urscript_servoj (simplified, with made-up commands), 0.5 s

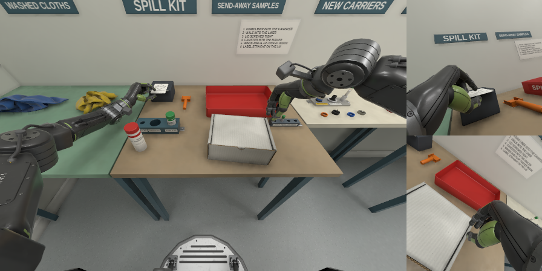R joints 106 63 -85 116 78 -77 57, 479 -233 969, -1 10 -99, 100 1 -1, 14, tips 15 32 124, 21 61 126, 4 62 125, -12 62 122, -28 64 109. L joints 82 39 -109 48 62 39 58, 744 248 903, 63 -64 -43, -56 0 -83, 4, tips 16 -33 123, 16 -61 124, 6 -44 73, -10 -40 65, -22 -39 59. Torso joints 289. Base. Head 0 46. Camera 103 0 1258, 69 0 -72, 0 -100 0
right: servoj([1.8426, 1.0945, -1.4920, 2.0290, 1.3581, -1.3497, 0.9939])
right: rq_move(217)
right: set_thumb([0.015, 0.032, 0.124])
right: set_index([0.021, 0.061, 0.126])
right: set_middle([0.004, 0.062, 0.125])
right: set_ring([-0.012, 0.062, 0.122])
right: set_little([-0.028, 0.064, 0.109])
left: servoj([1.4271, 0.6760, -1.9004, 0.8323, 1.0866, 0.6780, 1.0112])
left: rq_move(243)
left: set_thumb([0.016, -0.033, 0.123])
left: set_index([0.016, -0.061, 0.124])
left: set_middle([0.006, -0.044, 0.073])
left: set_ring([-0.010, -0.040, 0.065])
left: set_little([-0.022, -0.039, 0.059])
set_torso([0.289])
set_base([0.000, 0.000, 0.0000])
set_head([-0.0010, 0.8024])

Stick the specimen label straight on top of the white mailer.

right: servoj([1.8411, 1.0955, -1.4924, 2.0321, 1.3545, -1.3477, 0.9974])
right: rq_move(255)
right: set_thumb([0.015, 0.041, 0.124])
right: set_index([0.021, 0.051, 0.126])
right: set_middle([0.004, 0.052, 0.126])
right: set_ring([-0.012, 0.052, 0.122])
right: set_little([-0.027, 0.053, 0.109])
left: servoj([1.4038, 0.5732, -1.9051, 0.6881, 1.0697, 0.6972, 1.0643])
left: rq_move(226)
left: set_thumb([0.015, -0.028, 0.124])
left: set_index([0.016, -0.065, 0.125])
left: set_middle([0.006, -0.044, 0.075])
left: set_ring([-0.010, -0.040, 0.066])
left: set_little([-0.022, -0.039, 0.060])
set_head([-0.0028, 0.8028])
